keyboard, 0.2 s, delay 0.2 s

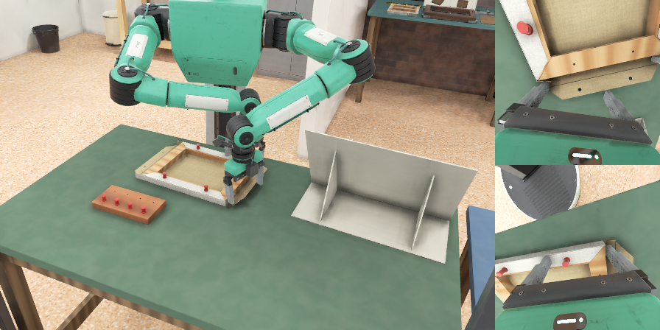R 8 754 1229, -7 100 3, 88 7 -46, 109. L 17 752 1043, 8 99 7, 72 -11 69, 110. Base. Camera 784, 2 54 84, 100 -3 0

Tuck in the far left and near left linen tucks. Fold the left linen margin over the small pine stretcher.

L> a3 r5 w2 k1 q4 j1
